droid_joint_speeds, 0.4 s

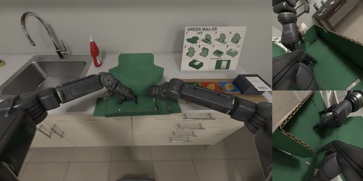R joints 64 44 -81 105 49 -48 -11, 548 -108 934, 41 -21 -89, 34 94 -7, 62, tips 13 -11 103, 13 90 103, 6 37 62, -9 34 55, -18 33 50. L joints 68 33 -84 85 99 -54 -47, 512 42 922, 1 -2 -100, -2 100 -2, 58, tips 14 10 103, 13 -84 105, 5 -37 62, -9 -33 55, -18 -32 51. Torso joints 780. Base. Head 0 48. Camera 128 -1 1450, 67 0 -74, 0 -100 0

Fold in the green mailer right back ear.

[-0.06, 0.32, 0.12, -0.07, 1.12, 0.28, -0.42, 0.23, 0.000, 0.000, 0.000, 0.000, 0.000, 0.000, 0.000, 0.000, 0.000, 0.000, 0.000, 0.000, 0.000, 0.000, 0.000, 0.00, 0.00, 0.00, 0.01, 0.00, 0.00, 0.01, 0.47, 0.000, 0.000, 0.000, 0.000, 0.000, 0.000, 0.000, 0.000, 0.000, 0.000, 0.000, 0.000, 0.000, 0.000, 0.000, 0.000, 0.000, 0.000, 0.000, 0.00, 0.00]
